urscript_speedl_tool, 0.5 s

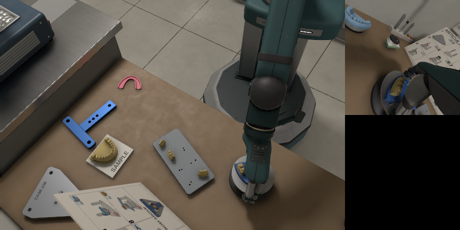R 124 760 271, -8 100 2, -17 1 -98, 96, tips 9 -21 118, 20 102 125, 4 92 126. Camera 797, -8 85 52, 100 9 0

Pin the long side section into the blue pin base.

speedl(in_tool([-0.004, 0.001, 0.000, -0.01, -0.01, 0.00]), a=5)
rq_move(0)
set_thumb([0.009, -0.008, -0.004])
set_index([0.002, 0.022, -0.014])
set_middle([0.000, 0.045, -0.014])
